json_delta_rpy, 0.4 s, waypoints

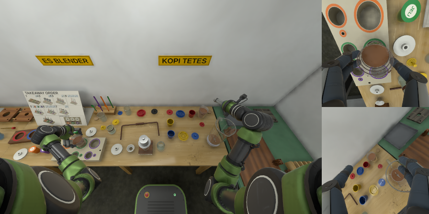R 527 -363 365, 63 -25 -73, -59 -77 -25, 105, tips 0 -62 146, 12 61 146, -12 61 146. L 442 583 108, 0 0 -100, 97 -25 0, 64, tips 0 41 146, 12 -41 146, -12 -40 146. Base. Head 0 52. Camera 109 1 896, 62 0 -78, 0 -100 0

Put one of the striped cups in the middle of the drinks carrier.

{"right": {"thumb": {"thumb_x": 0.0, "thumb_y": -0.2, "thumb_z": -0.1}, "index": {"index_x": 0.0, "index_y": -0.2, "index_z": -0.2}, "middle": {"middle_x": 0.0, "middle_y": -0.2, "middle_z": -0.2}}, "left": {"position": {"x": 0.1, "y": 0.2, "z": -8.4}, "rotation": {"roll": 0.1, "pitch": -0.1, "yaw": 0.0}, "grip": 0.40, "thumb": {"thumb_x": 0.0, "thumb_y": -7.6, "thumb_z": -0.8}, "index": {"index_x": 0.0, "index_y": 7.6, "index_z": -0.8}, "middle": {"middle_x": 0.0, "middle_y": 7.7, "middle_z": -0.8}}, "base": {"forward": 0.0, "left": 0.1, "turn_left": 0.0}}
